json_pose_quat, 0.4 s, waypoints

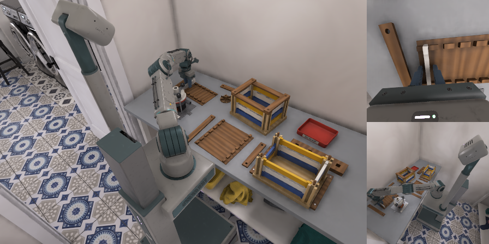R 595 428 27, 0 0 -100, -10 -100 0, 26. Base. Camera -327 -549 975, 47 55 -69, 67 -73 -13
{"arm": {"position": [0.595, 0.428, 0.027], "rotation": [0.002, -0.999, 0.049, -0.001], "gripper": 0.026}, "base": [0.000, 0.000, 0.000]}

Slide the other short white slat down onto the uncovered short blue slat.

{"arm": {"position": [0.595, 0.428, 0.026], "gripper": 0.000}}
